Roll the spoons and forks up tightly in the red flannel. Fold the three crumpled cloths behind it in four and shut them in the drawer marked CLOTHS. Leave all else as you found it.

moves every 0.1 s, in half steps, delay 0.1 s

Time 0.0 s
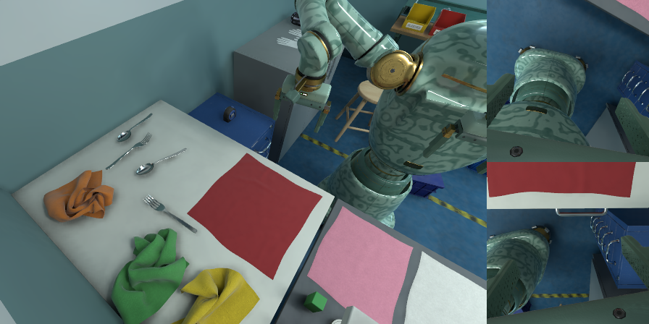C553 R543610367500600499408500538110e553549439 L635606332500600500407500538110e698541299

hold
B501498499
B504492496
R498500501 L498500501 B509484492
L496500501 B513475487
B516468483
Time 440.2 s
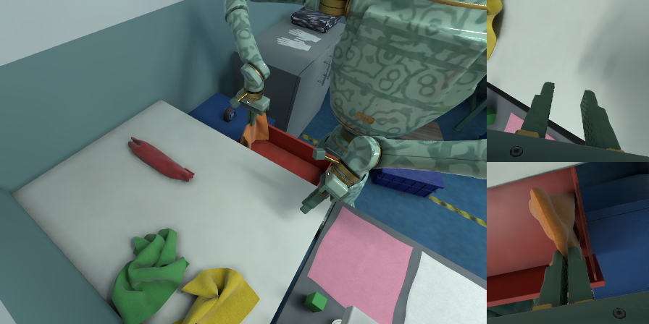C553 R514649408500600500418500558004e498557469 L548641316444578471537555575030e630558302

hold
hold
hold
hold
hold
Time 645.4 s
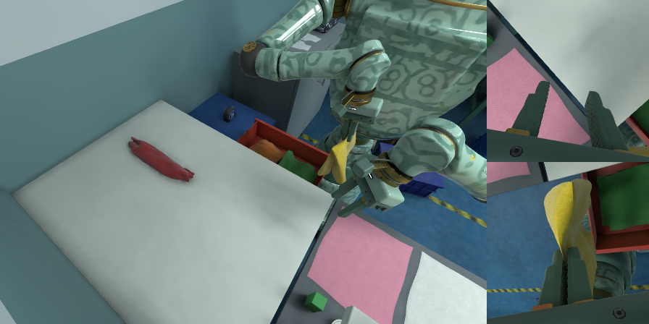C553 R583616359519597486421524556003e513583403 L562620308462592491497508600040e650595309

R539556485493500491500e539570521
R524562492491500489500e529572544
R510568497490500487500
R503570498490500487500
R500570500489500489500
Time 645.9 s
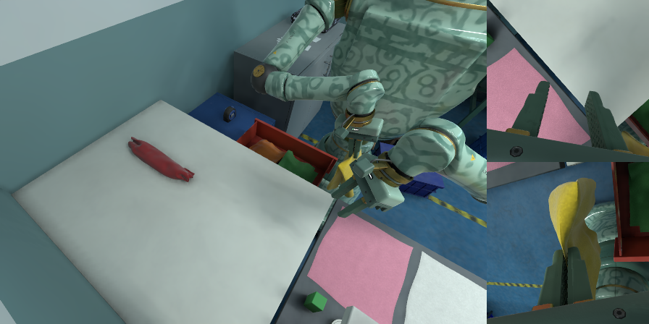C553 R592631356528594481424534555003e522601410 L562620308462592491497508600040e650595309

R498570504487500487500
R492568506487500483500
R481560515487500483500
R469552522485500481500
R459546529487500483500
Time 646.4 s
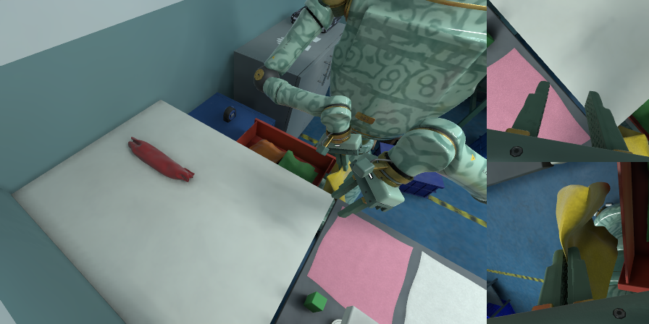C553 R590649356541587472429550550003e525612430 L562620308462592491497508600040e650595309

R455538533487500483500
R451530535489502486500
R450524536492502486500
R453516534494500489500
R459508529494500492500
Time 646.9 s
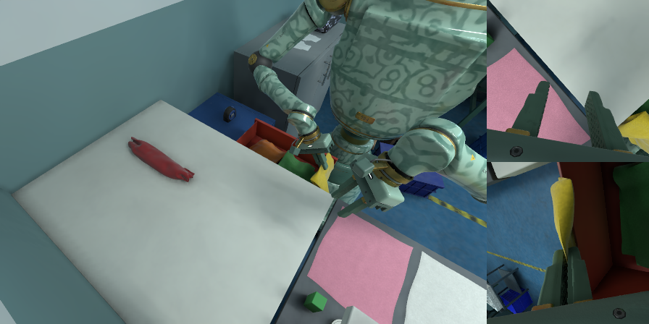C553 R578659365552577463438564545003e520609451 L562620308462592491497508600040e650595309

R470504523496500495500
R478502517
R487500510499500498500
hold
hold
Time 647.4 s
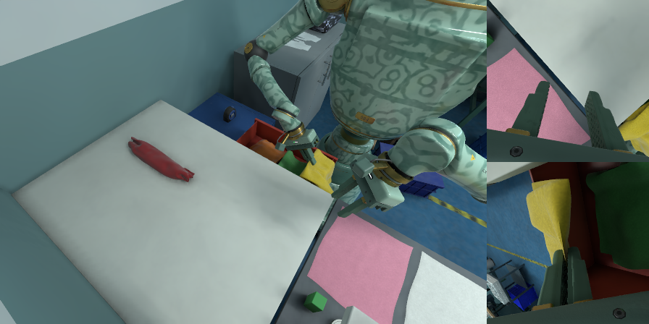C553 R571660370556573460440568542003e517604459 L562620308462592491497508600040e650595309

hold
hold
hold
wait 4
R494500505
R486502511
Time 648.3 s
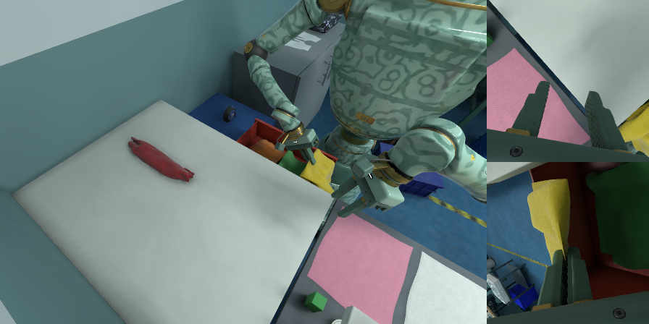C553 R571660370556573460441568542003e517604459 L562620308462592491497508600040e650595309

R476504518
R473506521
R472508522
R472510522
R470512520
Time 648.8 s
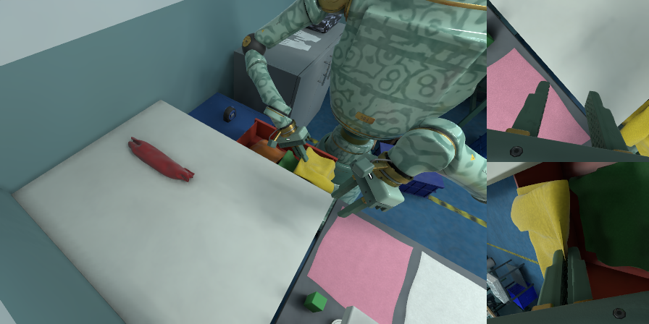C553 R564662375556573460440568542003e515600463 L562620308462592491497508600040e650595309

R470514520
R473516521
R475518520
R475522520
R476524518
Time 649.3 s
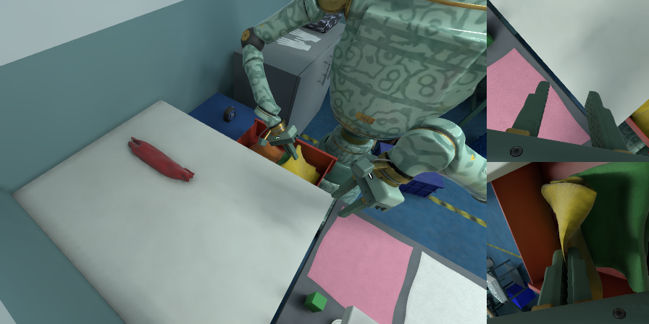C553 R557666380556573460440568542003e513597467 L562620308462592491497508600040e650595309

R479526516
R481528512
R485528509
R489524509
R493518508
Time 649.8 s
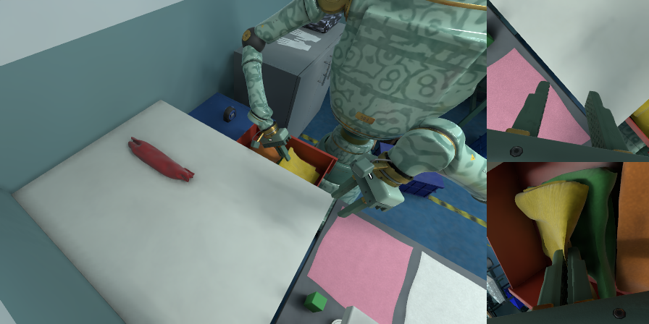C553 R551674384556573460440568542003e514597469 L562620308462592491497508600040e650595309

R494512505
hold
hold
hold
R506496498500500500512
R508490497500500500516
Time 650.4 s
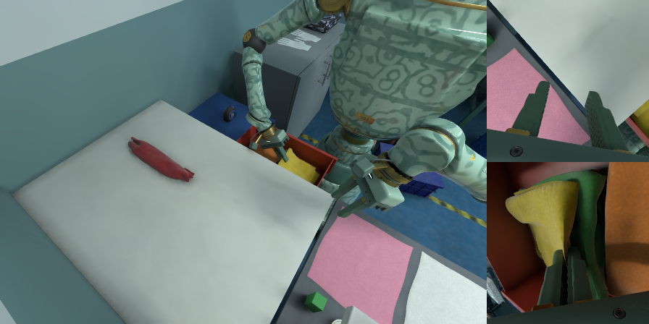C553 R550676385556573460440568542003e515598469 L562620308462592491497508600040e650595309

R498476501
R487464510
R479458516
R475458520
R472458519503500500500
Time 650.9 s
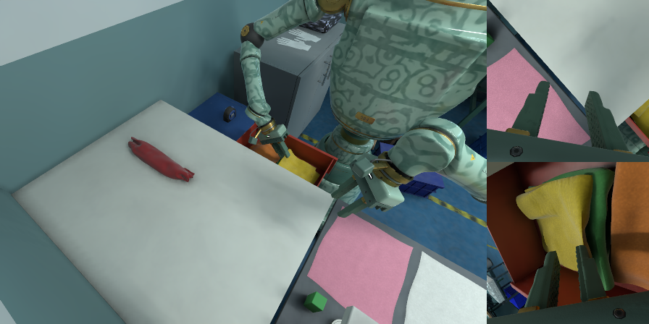C553 R549669386555573460440568542019e512593471 L562620308462592491497508600040e650595309

R472458516504500502500
R473456514504500505500
R475456510505500506500
R475462507506500508500
R478468504507500509500
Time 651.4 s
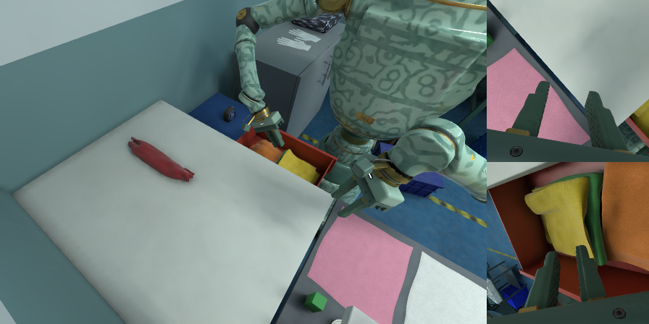C553 R541658390553576462438565544019e508583476 L562620308462592491497508600040e650595309

R485474504506498508500
R490482503504498505500
R496490501501500502500
hold
hold
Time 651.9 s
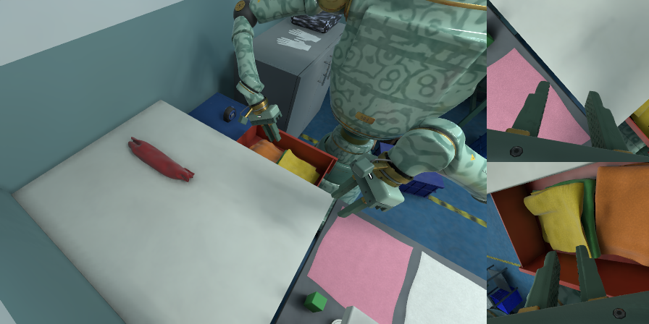C553 R537652391548581466434559547019e506578476 L562620308462592491497508600040e650595309

hold
hold
Re491486492
Re485476487
Re482472486
Re485474487
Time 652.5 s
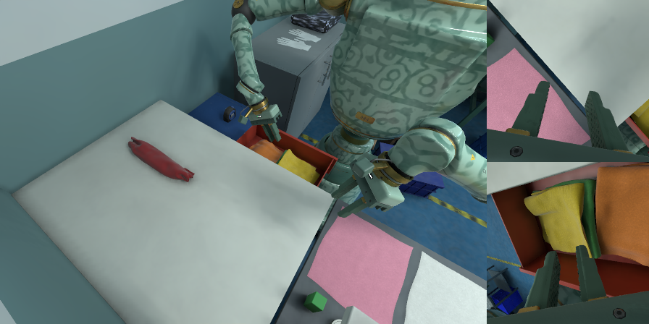C553 R537652391548581466434559547019e504576475 L562620308462592491497508600040e650595309

R498500501e486476485
Re487476487
Re487478487
Re488478484
Re489478486
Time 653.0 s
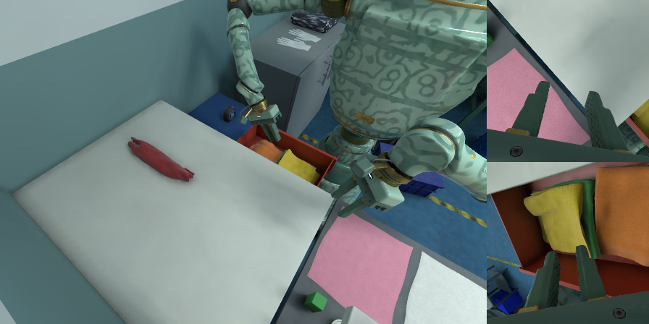C553 R537652391548581466434559547019e501569471 L562620308462592491497508600040e650595309

Re489478486
R501498502500502500500e491480485
Re494486492
hold
hold
